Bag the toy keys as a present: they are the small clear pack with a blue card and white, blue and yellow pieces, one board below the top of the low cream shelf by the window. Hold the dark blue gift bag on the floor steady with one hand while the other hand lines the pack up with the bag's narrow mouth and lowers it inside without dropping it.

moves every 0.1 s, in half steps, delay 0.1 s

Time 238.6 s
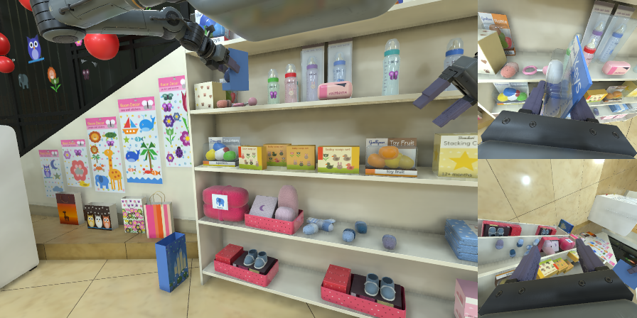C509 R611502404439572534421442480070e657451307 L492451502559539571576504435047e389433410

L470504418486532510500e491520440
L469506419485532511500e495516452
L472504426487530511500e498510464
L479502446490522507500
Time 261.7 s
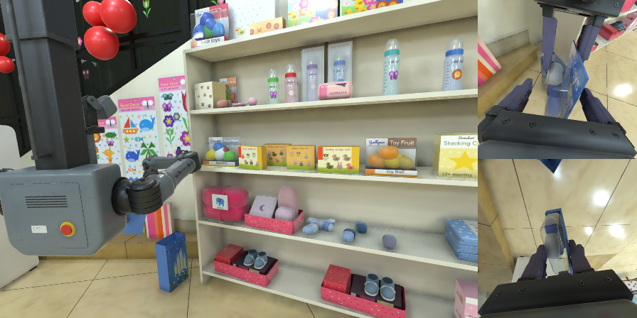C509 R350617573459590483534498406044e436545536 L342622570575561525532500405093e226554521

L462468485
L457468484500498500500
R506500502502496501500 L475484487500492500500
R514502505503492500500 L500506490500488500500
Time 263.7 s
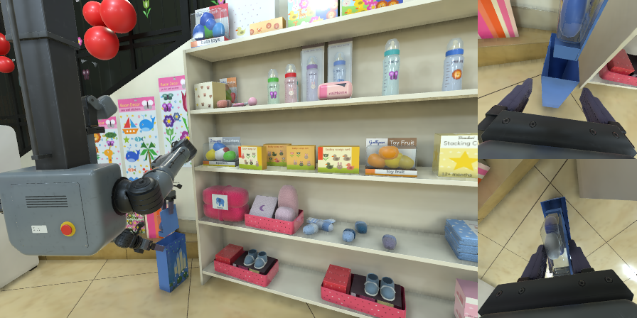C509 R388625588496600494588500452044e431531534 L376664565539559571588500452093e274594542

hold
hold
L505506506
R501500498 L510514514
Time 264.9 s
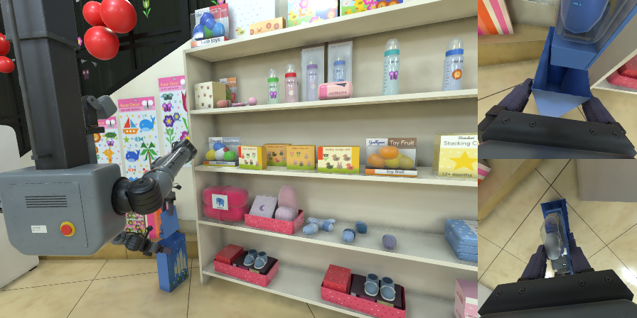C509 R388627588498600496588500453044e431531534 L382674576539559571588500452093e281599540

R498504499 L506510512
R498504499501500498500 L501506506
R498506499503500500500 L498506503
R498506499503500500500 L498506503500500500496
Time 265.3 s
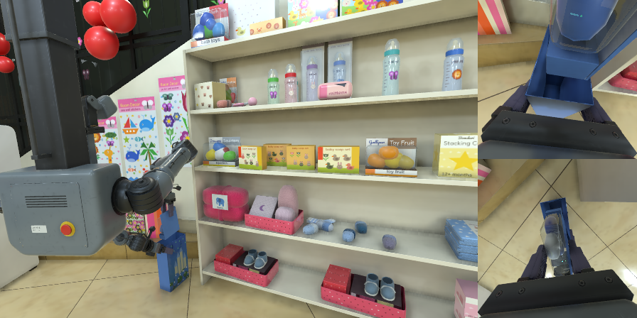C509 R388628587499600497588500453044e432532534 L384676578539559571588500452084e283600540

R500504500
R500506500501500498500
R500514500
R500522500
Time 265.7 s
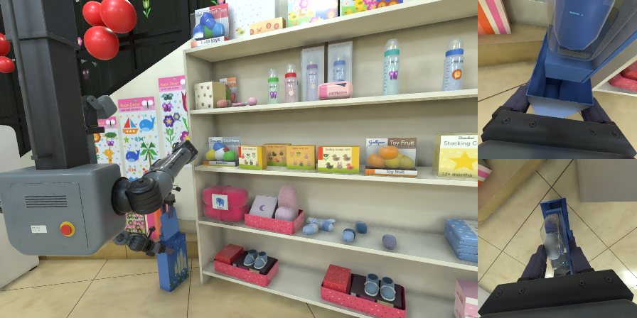C509 R388630587499600499588500453044e432533534 L384676578539559571588500452083e283600540

R499530502
R499538502
R500542500502500501500
R502542501503500502500e505518503
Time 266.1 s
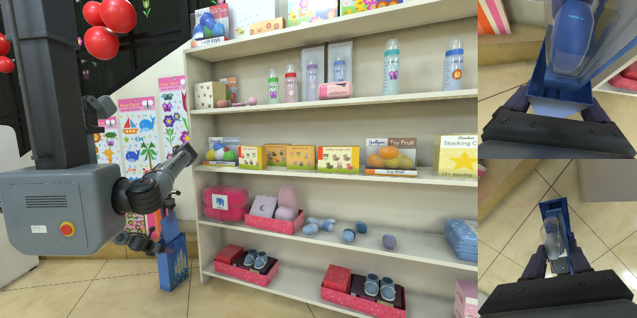C509 R388637587500600499588500453044e432537536 L384676579539559571588499452083e283600540

R503544502504500505500
R502544504504500508500
R504544505504500508500
R504544505504500508500
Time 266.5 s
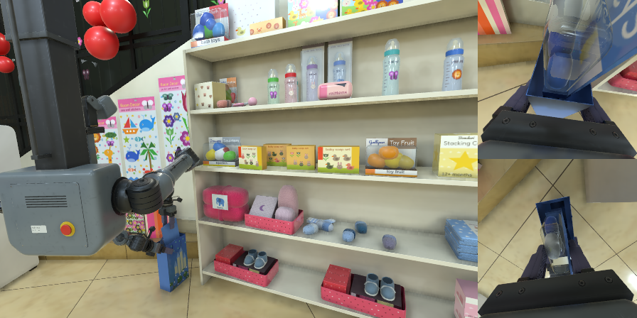C509 R388647587496600502588504453044e434542536 L384676579539559571588499452083e283600540

R504544505506500509500
R503542502506500509500
R503530502503500507500
R500518503502500504500
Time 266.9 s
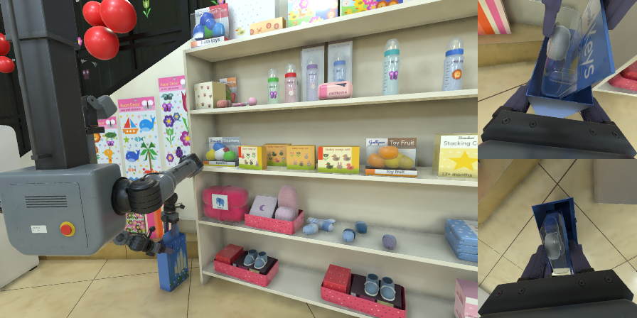C509 R389657588489599505588512453044e438549536 L384676579539559571588499452083e283600540

R500508503
R502502501
hold
hold
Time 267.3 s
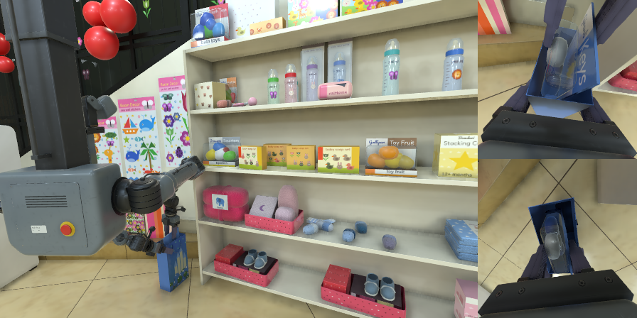C509 R389660588488599506587514453044e439551536 L384676579539559571588499452083e283600540

hold
hold
R499496502
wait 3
R503510507500500500490
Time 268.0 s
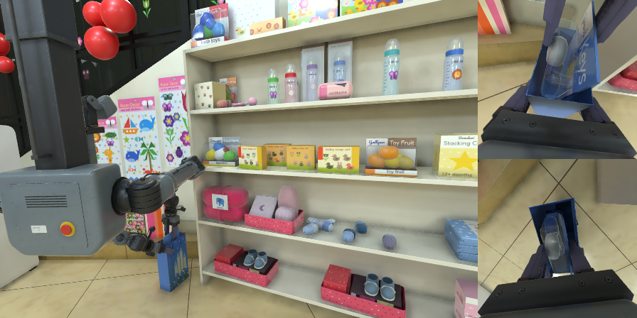C509 R389660589488599506587514453044e439551536 L384676579539559571588499452083e283600540

R503522510e500526503
R501526506e503532502
R500524503500498500500e496520502
R495520504 Le503498502
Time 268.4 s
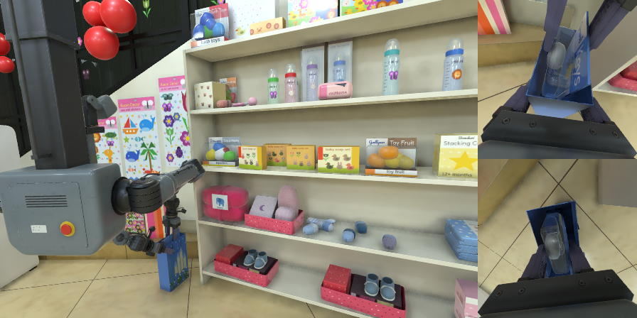C509 R389664590488599506587514453043e439556537 L384676579539559571588499452083e284600540

R490516507
R491514506
R493514503
R494514501
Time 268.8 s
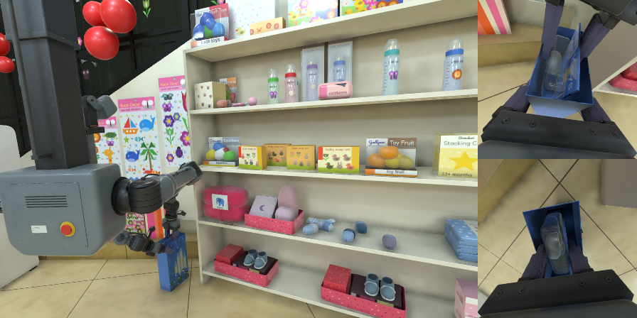C509 R388668591488599506588513454042e436558537 L384676579539559571588499453083e284600540

R497516500
R497518500
R498518499
R498516499500502497500
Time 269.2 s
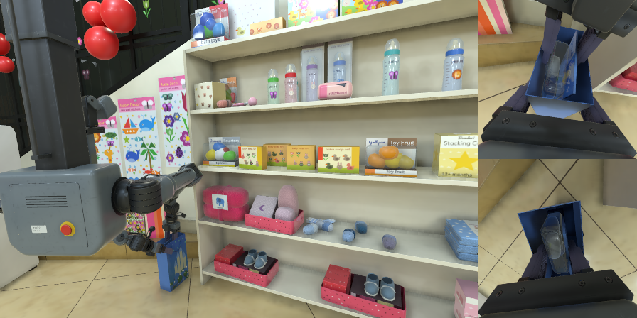C509 R388671591488599506588514454042e435561538 L384676579538559571588499453083e284600540

R500518497496502495500
R501522496495500494500
R501520496496500492500e478518504
R501514496e488516504
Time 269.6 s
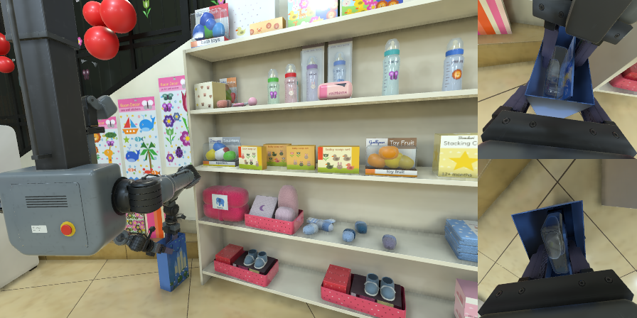C509 R388674591491599504588510454042e432563538 L384676579538559571588500453083e284600540

Re496508502
hold
hold
R501508498498500496500 L498502499500500500500
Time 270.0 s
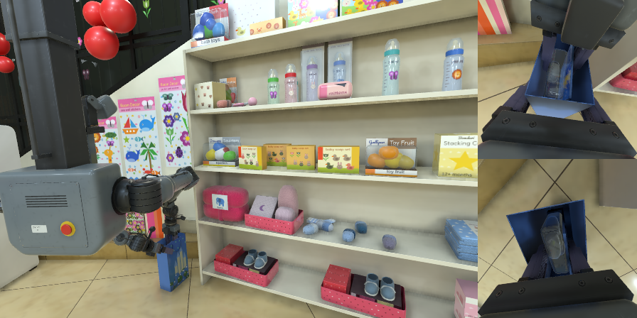C509 R389675590493600503588507454042e431564538 L384676579538559571588500453083e284599540

R501514498497500493500
R501524498496500492500
R501528498496500492500e476530500
R500528497e486532500
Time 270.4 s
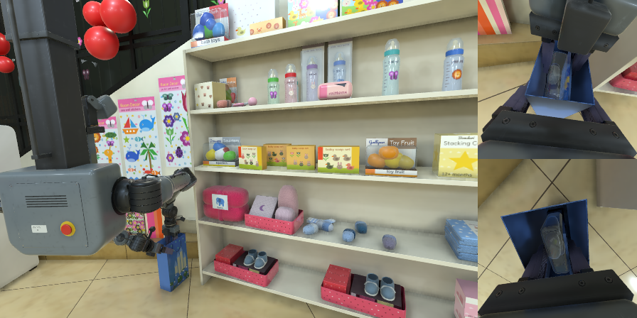C509 R389678590497600501589503454042e427566539 L384676579538558571588500453083e284600540

R501522498e493522500
R501516498e493516500
R500510500e494510501
Re499502502
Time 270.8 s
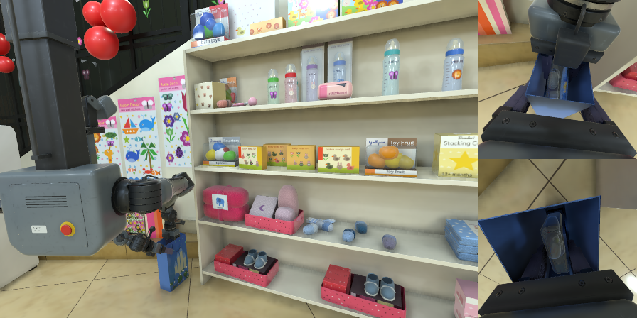C509 R389683590499600500589500454042e424572539 L384677579539558571588500453083e284599540

R500500500500502500500
hold
hold
R500500503500500500540
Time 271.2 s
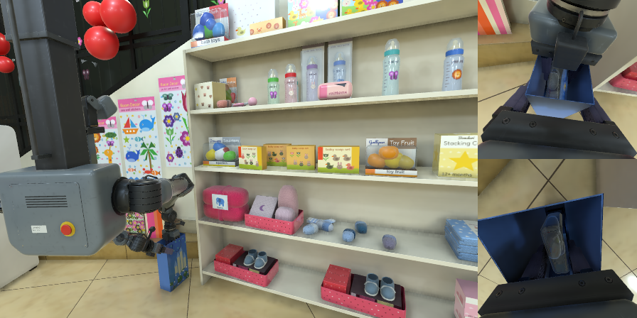C509 R389684590500600500588500453042e424572539 L384677579539558571588500453083e284600540

R500502503500500500540
R500502500500500500540
R498500499500500500540
R498500499500500500540
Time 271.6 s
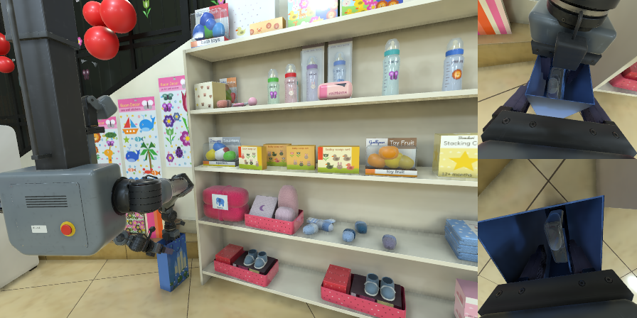C509 R389684590500600500588500453046e423572539 L384677579539558571588500453083e284600540

R498500499500500500540
R498500499500500500540
R498500499500500500540
R500500500500500500540
R500500500500500500540
R500500500500500500540
R498500499500500500540
R498500499500500500540
R500500500500500500540
R498502499500500500540
R498502499500500500540
R500502497500500500540
R500502497500500500540
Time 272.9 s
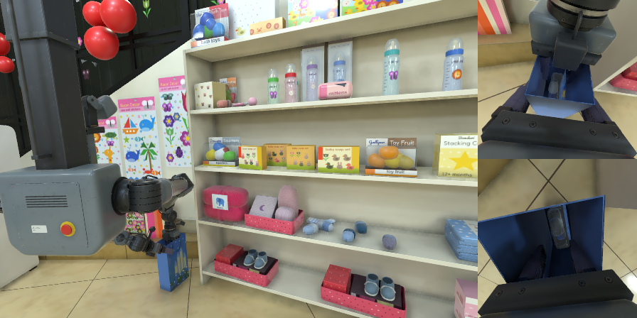C509 R389684590500600500588500453048e423572539 L384677579538559571588500453084e284600540

R498502499500500500540
R498502499500500500540
R498502499500500500540
R498502499500500500540
R498502499500500500540
R498502499500500500540
R498502499500500500540
R498502499500500500540
R498502499500500500540
R498502499500500500540
R498502499500500500540
R498502499500500500540
R498502499500500500540
R498502499500500500490
R498500499500500500490
R498498499500500500490
hold
